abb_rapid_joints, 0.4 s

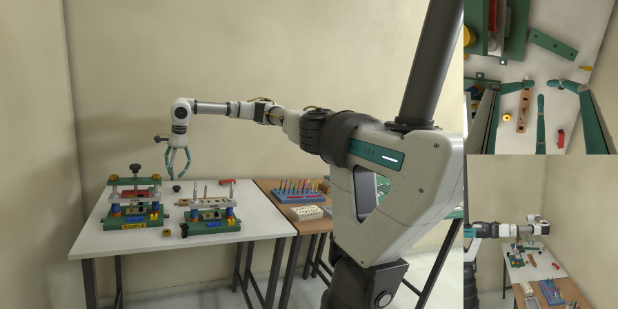R joints 78 96 -77 92 -97 85 -73, 395 -625 129, 5 -14 -99, -35 -93 12, 31, tips 0 -22 200, 19 11 199, -18 11 199. Torso joints 359. Base. Camera 445 305 515, -30 -91 -28, -96 28 10
MoveAbsJ [77.9,96.1,-77.2,92.5,-97.0,85.2,-73.0], vmax, fine, tool0;
g_MoveTo 30.7;
Set_thumb [0.0,-22.1,199.7];
Set_index [18.7,11.1,199.2];
Set_middle [-18.5,10.9,199.2];
Set_torso [358.7];
Set_base [0.0,0.0,0.0];

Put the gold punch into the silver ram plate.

MoveAbsJ [74.3,91.2,-78.3,69.4,-94.5,73.4,-109.6], vmax, fine, tool0;
g_MoveTo 31.1;
Set_thumb [0.0,-22.1,199.8];
Set_index [18.9,11.3,199.4];
Set_middle [-18.7,11.2,199.4];
Set_base [0.1,0.1,0.0];
